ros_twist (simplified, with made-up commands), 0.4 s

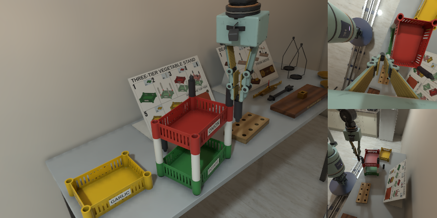R 467 -29 317, 1 -3 -100, 98 22 0, 14. Base. Camera 21 591 683, 71 -51 -48, -62 -78 -9

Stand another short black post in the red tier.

twist: {linear: {x: 0.017, y: 0.228, z: 0.079}, angular: {x: 0.00, y: 0.00, z: 0.00}}
gripper: {position: 0.000}
cmd_vel: {linear: {x: 0.000, y: 0.000}, angular: {z: 0.000}}
